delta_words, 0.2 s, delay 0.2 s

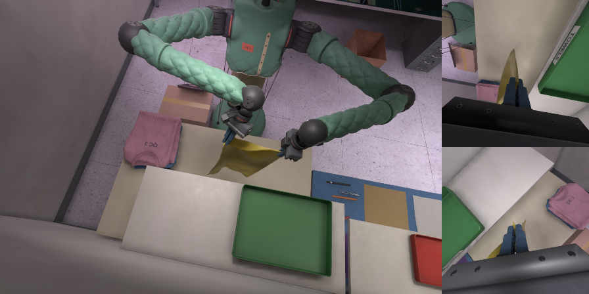R 54 850 372, -36 85 -38, -72 1 70, 4. L 277 888 336, -24 97 1, -16 -3 -99, 3. Camera 1434, 3 93 38, 100 -4 0

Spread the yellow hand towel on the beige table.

R right 24 down 48 near 9 tipaway 1 cw 6 tipright 1 close 4 L right 27 down 15 near 20 tipnear 6 tipright 10 close 3
